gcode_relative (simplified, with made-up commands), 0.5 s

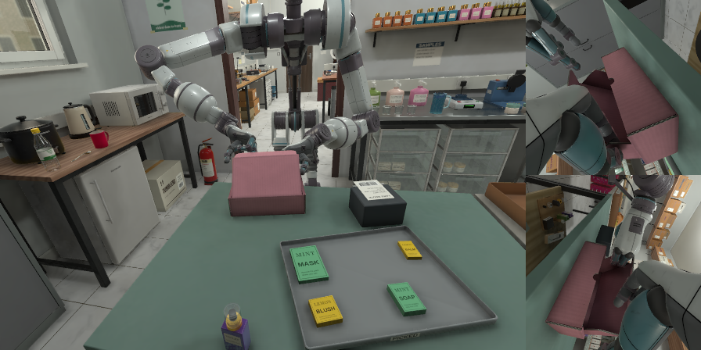R 561 -215 124, 94 -13 -32, 18 97 15, 45, tips 21 14 154, 21 103 155, 9 54 93. L 639 1 105, 98 14 -14, -15 99 -8, 0, tips 22 -46 151, 25 -64 154, 9 -56 79. Base. Camera 1409 -10 479, -89 -12 -45, -10 99 -7

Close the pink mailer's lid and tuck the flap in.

T1 G91 G1 X-23.7 Y12.4 Z27.0 A5.5 B14.3 C-12.3 S48.3
T2 G91 G1 X0.0 Y0.0 Z0.0 A0.0 B0.0 C0.0 S0.3
